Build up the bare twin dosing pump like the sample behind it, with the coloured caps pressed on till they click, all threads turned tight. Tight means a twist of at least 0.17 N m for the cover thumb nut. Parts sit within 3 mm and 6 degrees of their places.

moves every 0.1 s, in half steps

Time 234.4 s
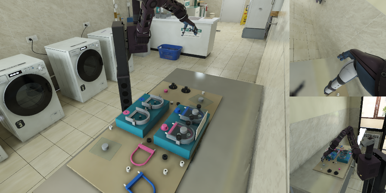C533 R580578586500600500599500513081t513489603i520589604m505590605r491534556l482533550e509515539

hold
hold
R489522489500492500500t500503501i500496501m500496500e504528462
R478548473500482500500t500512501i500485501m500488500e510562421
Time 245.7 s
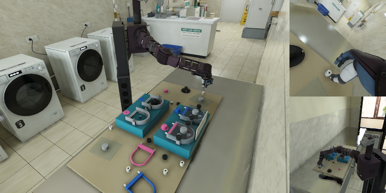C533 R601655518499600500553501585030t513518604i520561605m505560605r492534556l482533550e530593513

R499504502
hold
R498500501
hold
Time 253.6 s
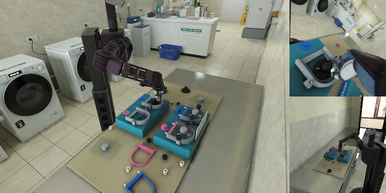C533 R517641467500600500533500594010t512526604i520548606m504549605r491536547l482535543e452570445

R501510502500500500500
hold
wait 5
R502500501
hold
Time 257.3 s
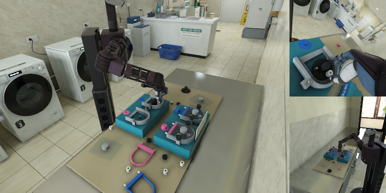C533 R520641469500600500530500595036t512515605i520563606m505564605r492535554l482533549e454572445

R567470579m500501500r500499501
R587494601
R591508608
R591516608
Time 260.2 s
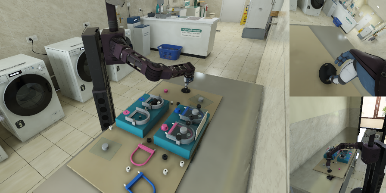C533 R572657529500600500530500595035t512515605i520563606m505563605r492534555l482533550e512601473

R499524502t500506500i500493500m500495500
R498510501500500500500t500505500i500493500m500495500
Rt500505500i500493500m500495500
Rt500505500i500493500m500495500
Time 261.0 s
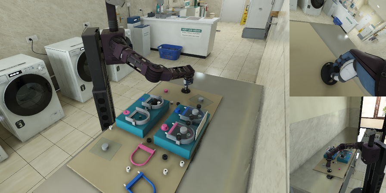C533 R572660529500600500530500595018t512522605i520551606m505554606r492534555l482533550e512602473

Rt502518495i498491497m500494497
Rr500500497
Rl500500498
Rr500500498
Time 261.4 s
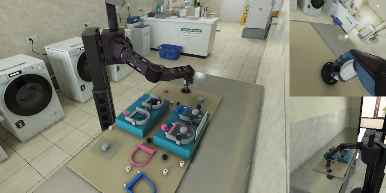C533 R571660529500600500530500595016t512524604i520551606m505554605r492534553l482533548e512602473

R499480502r500500498l500500498
R499450502
R499414502r500500498l500500498
R497386503e502448483
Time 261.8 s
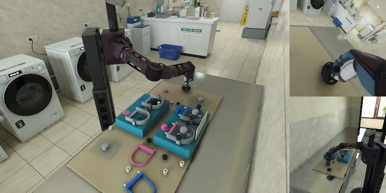C533 R572651529500600500530500595016t512524604i520551606m505554605r492534550l482533545e512599472

R497380503r500500498l500501498e502444485
R496396501
R497430503
R499466502r500501499l500501499
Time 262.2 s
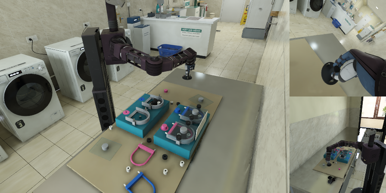C533 R571631530500600500530500595016t512524604i520551606m505554605r492534549l482534544e512590470

hold
hold
R498498501
Ri499491497r500501499
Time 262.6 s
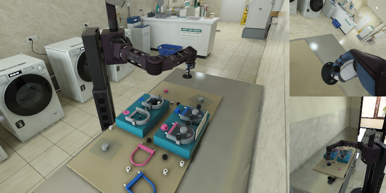C533 R571630529500600500530500595016t512524604i520551606m505554605r492535548l482535543e512589470

B497496498
B492487493
B486478489
R494498493 B480469485
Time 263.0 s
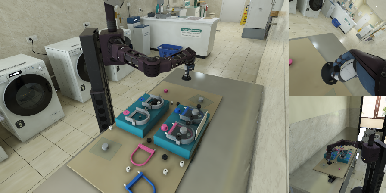C533 R568630520500600500532500595015t512524604i521551606m505554605r492535547l482535543e508589463

B475462481
B471456477
B468451475
B465447473
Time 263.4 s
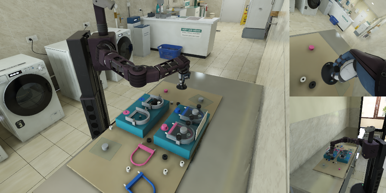C533 R554630489500600500539500592015t512524604i521551606m505554605r492535547l482535543e491589438

B463446472
B463445471
B463445471
B465447473
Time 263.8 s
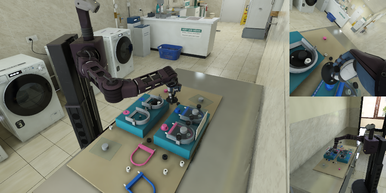C533 R534630452500600500547500588015t512524604i521551606m505554605r492535547l482535543e468589408

B467450475
B471455477
B475463481
B480470484
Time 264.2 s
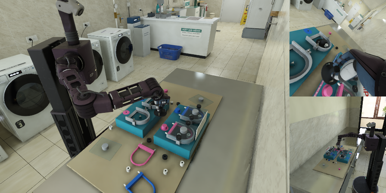C533 R516630426500600500552500585015t512524604i521551606m505554605r492535547l482535543e447589385

Rt504516495m499493497r499501500 B485477488
B492487493
B497495498
hold
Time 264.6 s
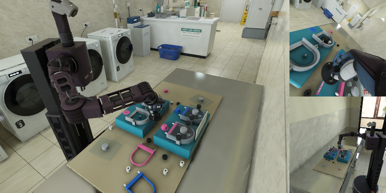C533 R511630420500600500554500584015t513524604i521551606m505553605r491536547l482535543e439589378

hold
hold
hold
Rt501516495m500494498
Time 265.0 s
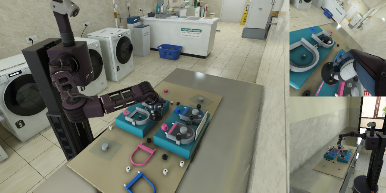C533 R512630420500600500554500584015t513524604i521551606m505553605r491536547l482535543e439589378

hold
hold
R480502518500516500500
R457508532498536501500
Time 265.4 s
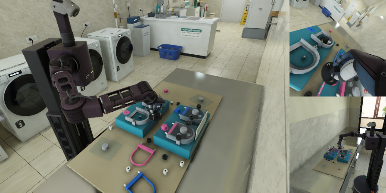C533 R510631422500600500560500580015t512525604i521551606m505554605r491536547l482535543e438589377

R433514549498556501500
R421516559500566500500
R424518562502566499500
R434520555502558499500
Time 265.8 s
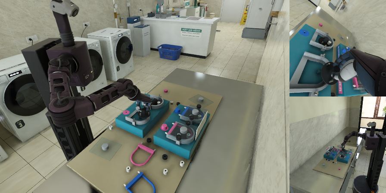C533 R495634433500600499588501548015t512525604i521551606m505554605r491536547l482535543e429589373

R456524537502546499500
R479528520502532499500
R494526508
R499520502500506500500
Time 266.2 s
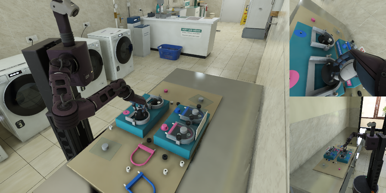C533 R491639436500600500595500531015t512525604i521551606m505554605r491536547l482535543e430593373

R499510502
R499504502
hold
hold
hold
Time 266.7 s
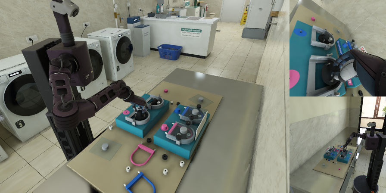C533 R491641436500600500595500530015t512525604i521551606m505554605r491536547l482535543e430594373

R501502504500506500500
R503506503500510500500
R501508504
R501508504
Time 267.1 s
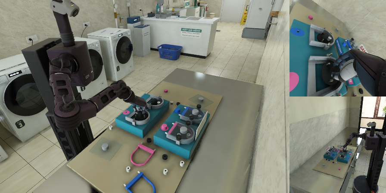C533 R491642436500600500597500526015t512525604i521551606m505554605r491536547l482535543e430595374

R499510502
R499510502
hold
R501502502
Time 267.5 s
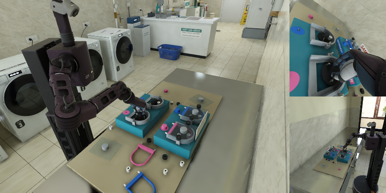C533 R491644436500600500597500526015t512525604i521551606m505554605r491536547l482535543e430596374

hold
hold
R499504502
R499508502t502512497i498493498m500495498
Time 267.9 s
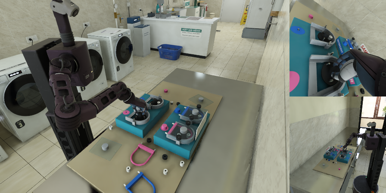C533 R491644436500600500597500526015t512524604i521551606m505554605r491536547l482535543e430596374

R501508502t501504499i499498499m500498499
R501506502t500499500i500501500m500501500
Rt500497500i500503500m500503500
Rt500496500i500505500m500505500
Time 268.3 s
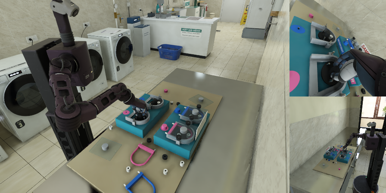C533 R491645436500600500597500526020t512522605i520553606m505556605r491536547l482535543e430596374

Rt500494500i500509500m500507500r500498502l501498502
Rt500497500i500506500m500504500r500499503l500499502
Rr500498506l500498505
Rm501499500l500500503
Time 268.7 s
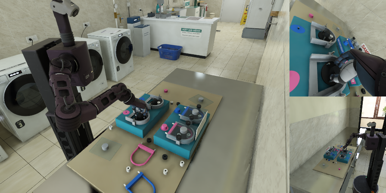C533 R491645436500600500597500526030t512518605i520560606m505561605r491534552l481533547e430596374

Rt501501500r500500502
R499484502t501500500m500501500r500500502l501500501
R500456500m500501500l500500501
R514436482500506500500l500500501
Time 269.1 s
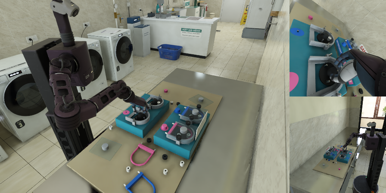C533 R492640436500600500597500526030t513518605i520560606m505561605r491534554l482533548e430595374

R536436451500514500500r500500502l500500501
R560454422500522500500e491466490
R573480404500524500500l501500501
R580500396498524501500
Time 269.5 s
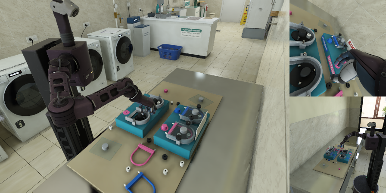C533 R502633422500600501599500514030t513518605i520560606m505561605r491534556l482533549e429589372

R583508393498524501500
R581508393499524498500
R581506393499524498500l500499501
R581508393498524499500
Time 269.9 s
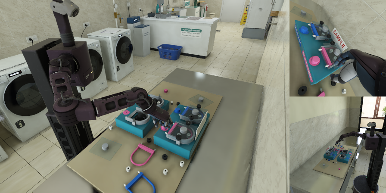C533 R520634397499600501600501495030t513518605i520560606m505561605r491534556l482533550e433589374

R581508393498526499500
R580514396498526499500
R578524398498524499500
R563546419498522499500
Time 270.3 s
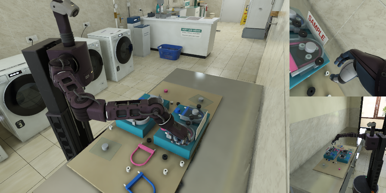C533 R536638376499600501598501478030t513518605i520560606m505561605r491534556l482532550e444591382

R535570453498520499500
R512578484498516499500
R501568498e514526521
R499548502
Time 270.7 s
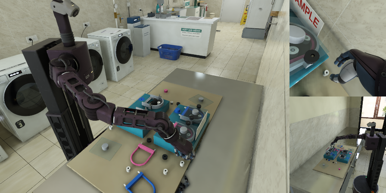C533 R539651371500600501595500470030t513518605i520560606m505561605r491534556l482532550e451596389

R499528502
R499514504
R499506502
hold
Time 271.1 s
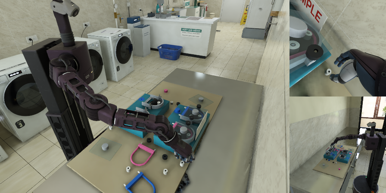C533 R539655371500600500595500470030t513518605i520560606m505561605r491534556l482532550e452598391

hold
hold
R498524507
R497550511t500505500i500493500m500495500
R498548509
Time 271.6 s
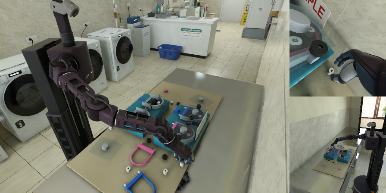C533 R539660372500600500595500470028t513519605i520559606m505560605r491534556l482532550e453601392

R499526504t500505500i500493499m500495500
R497508503t500505500i499493499m500495500
R497500503i500494500m500495500
Rt500504500m500495500
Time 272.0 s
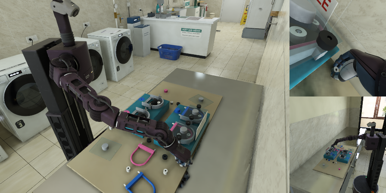C533 R539664372500600500595500470014t513525605i520550605m505553605r491534556l482532550e454603394

R499498502t500505500i500495500m500495500
Rt500502499i499498499m500499499
Rt500507498i499497499m500498499r500500499l500501499
Rt501511496i499495498m500496498r500500497l501500498
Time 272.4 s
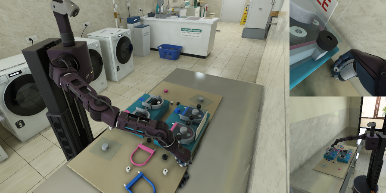C533 R539664372500600500595500470012t513526605i520548606m505551605r491534556l482533550e454603394

Rt501513496i499494498m500495498l501500498
Rl501500498
Ri498493497m499493497r500500498l501500498
Rr500500498l501500498
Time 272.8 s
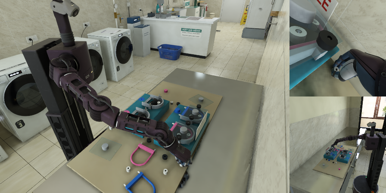C533 R539664372500600500595500470010t513527604i520548605m506551605r491534553l483533547e454603394

R499482502r500500498l500500498
R499452502
R497416505i499494498m500494498r500500498l500500498
R494384510
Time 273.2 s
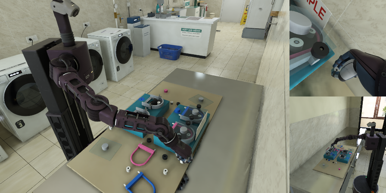C533 R539656372500600500595500470010t513527604i520547605m505551605r492533551l482533545e452599390

R489374530
R481388561r500501498l500501499e478448465
R474420596e478462473
R468458620e488480485
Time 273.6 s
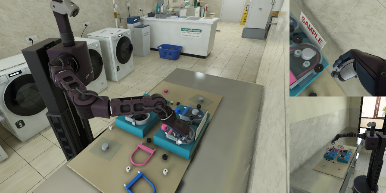C533 R536634383501600500595499470010t513527604i520547605m505551605r492534549l482534544e447589383

R464488634501502502500e497496497
R463502638
R463506640m500494497r500501499l500501499
R463506640e530494525
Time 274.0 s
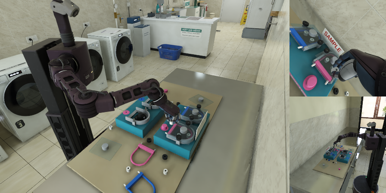C533 R530633410500600499595500469010t513527604i520547605m505551605r492534548l482534543e448589384

R463506640e537468531
R461506641500502500500e549450545
R461506639e557440557
R463504638
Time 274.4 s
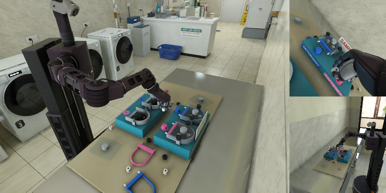C533 R522634438501600499595499468010t513527604i520547605m505551605r492535547l482535543e457581393

R462504637
R462506637
R466506627e550384625
R470508612e538370635
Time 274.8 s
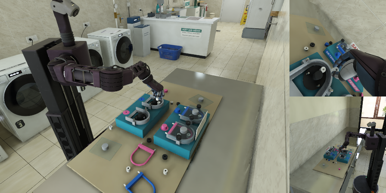C533 R516636462500600500595500468010t513527604i520547605m505551605r492535547l482535543e469572412

R476512581500504500500e521424602
R483526552r500501499e514494558
R492528523
R498524507
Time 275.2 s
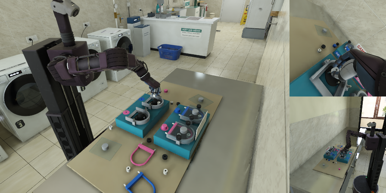C533 R513640477500600500594500467010t513527604i520547605m505551605r492536547l482535543e472564427

R499514502
hold
hold
hold
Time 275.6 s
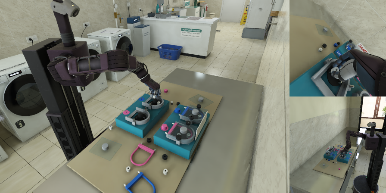C533 R513642477500600500594500467010t513527604i520547605m505551605r492536547l482535543e473565427

R498504501
R499508502
R499510502
R499510502
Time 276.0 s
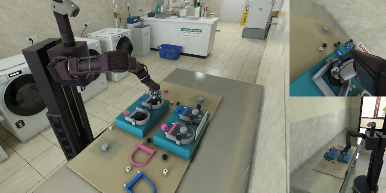C533 R513643477500600500594500467010t513527604i520547605m505551605r492536547l482535543e473566428

R498510501
R498510501
hold
hold
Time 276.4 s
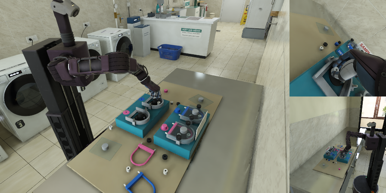C533 R513645477500600500594500467010t513527604i520547605m505551605r492536547l482535543e473568428

hold
R499504502
R499510502t500509498i499496499m500495498
R499510502t500503499i500499499m500498499
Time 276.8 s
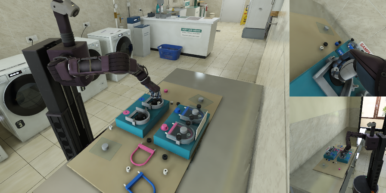C533 R513646477500600500594500467010t513527604i520547605m505551605r492536547l482535543e473568428

R499508502t500499500i500501500m500501500
Rt500497500i500503500m500503500
Rt500496500i500505500m500505500
hold
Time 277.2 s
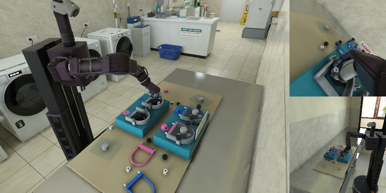C533 R513647477500600500594500467016t513524605i520550605m506554605r492536547l482535543e473569428

Rt500499500i500506500r500500501l500499502
Rr500498505l500498505
Rr500499504l500499504
hold
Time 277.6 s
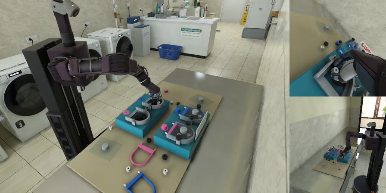C533 R513647477500600500594500467021t513522605i520556605m506556605r492535550l482533546e473569428

R498482501t500495500i500505500m500505500r500498503l501500501
R499456498r500498503l501500501
R500434475t500496500l500500501e484448471
R501430435l500500501
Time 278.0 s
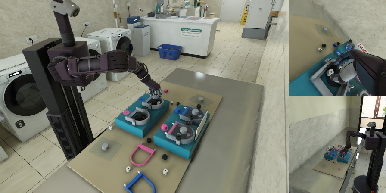C533 R513640475500600500594500467030t512518605i520561605m506561605r492533554l482533548e472564425

R504448399r500501501l500500501
R508478376l500500501e455482396
R508500369500498500500l500500501e449494396
R508510367r500500501e445516397
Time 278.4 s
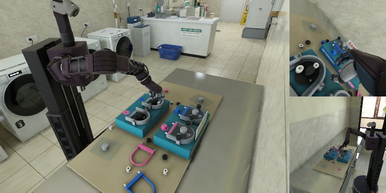C533 R514634452500600500595500467031t512518605i520561605m506561605r492534554l482533549e463559406

R508512369l501500501e439532398
R508514369e435542406
R507512365e432540417
R507512365500498500500
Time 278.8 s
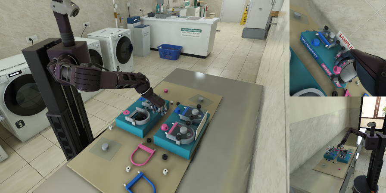C533 R516637424500600500595500468031t512518605i520561605m506561605r492533555l482533550e450566387

R508512369e437532443
R508512369e441534452
R508512367e451526464
R507512365e460514474
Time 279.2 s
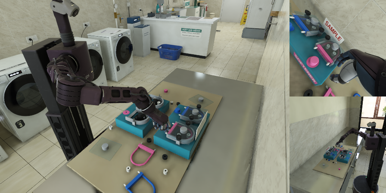C533 R518639397500600501595501469031t512518605i520561605m506561605r492533555l483533550e438572377

R508512369
R510516369498498501500
R507528382
R506540407
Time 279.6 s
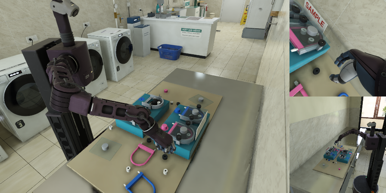C533 R519643370499600501595501470031t512518605i520561605m506561605r492533555l483533550e434575374

R503550443
R502550477
R499540498
R499526502
